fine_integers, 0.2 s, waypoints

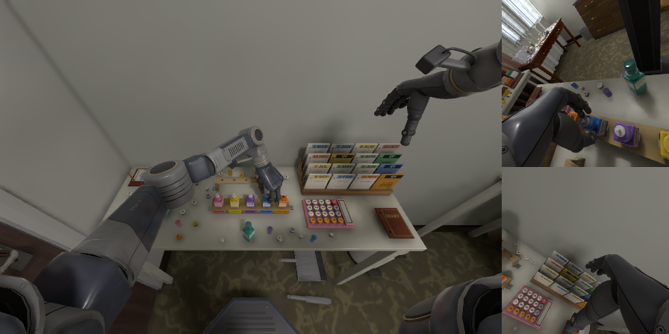R 484 -343 434, 0 0 -100, 100 0 0, 96, tips 15 -12 123, 21 106 124, 4 106 125, -13 107 122, -28 104 102. L 501 -63 99, 0 0 -100, 77 64 0, 32, tips 15 -23 125, 24 -71 126, 6 -70 125, -10 -40 61, -22 -40 56. Base. Head 0 48. Camera 113 -2 694, 67 0 -74, 0 -100 0
48375,-34291,43426,-22184,-22185,-17,9600,1494,-1202,12307,2112,10563,12424,394,10632,12533,-1255,10667,12163,-2814,10435,10223,50069,-6290,9855,13270,28453,19,3233,1523,-2325,12460,2408,-7070,12596,616,-7046,12528,-986,-4026,6144,-2180,-3956,5564,0,0,0,7,8371

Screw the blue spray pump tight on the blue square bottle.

48373,-34288,43430,-22179,-22181,-16,9600,1492,-1200,12307,2113,10562,12425,393,10631,12533,-1256,10666,12164,-2815,10434,10224,50027,-6299,9809,12651,28744,23,3285,1518,-2316,12472,2406,-7089,12595,613,-7061,12525,-994,-3944,6314,-2159,-3949,5728,-5,11,-1,-10,8373
